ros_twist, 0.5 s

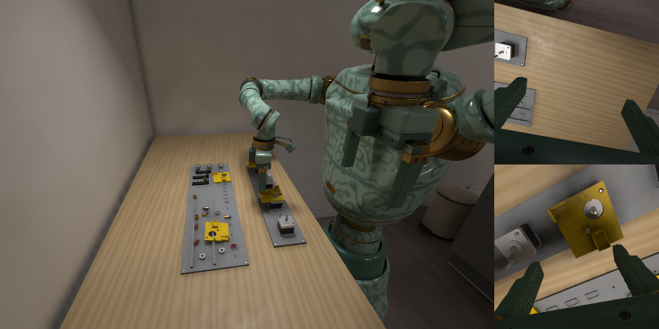R 400 -21 88, 0 0 -100, 22 97 0, 81. L 317 339 307, 0 0 -100, 0 100 0, 110. Base. Camera 567 620 495, -16 -87 -47, -99 17 1

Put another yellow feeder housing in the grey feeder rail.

right_twist: {linear: {x: 0.150, y: -0.204, z: 0.001}, angular: {x: -0.02, y: 0.00, z: -1.52}}
right_gripper: {position: 0.081}
left_twist: {linear: {x: 0.000, y: 0.000, z: 0.000}, angular: {x: 0.00, y: 0.00, z: 0.00}}
left_gripper: {position: 0.110}
cmd_vel: {linear: {x: 0.000, y: 0.000}, angular: {z: 0.000}}
